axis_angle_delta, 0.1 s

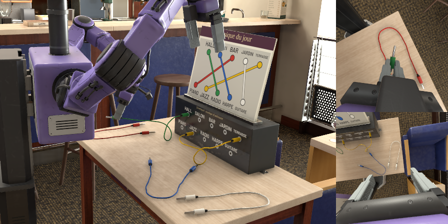R 397 -365 482, 25 2 -97, 25 -97 4, 94. L 305 273 90, -33 17 -93, 44 90 0, 13. Base. Camera -89 -1396 644, 33 90 -30, 94 -34 3

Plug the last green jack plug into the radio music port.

right position: 0.1 -0.1 0.0; rotation: 0.99 0.15 0.07 0.1
left position: -0.3 -6.5 3.2; rotation: 0.01 0.02 -1.00 29.0; gripper: 0.0
base: 0.0 0.0 0.0
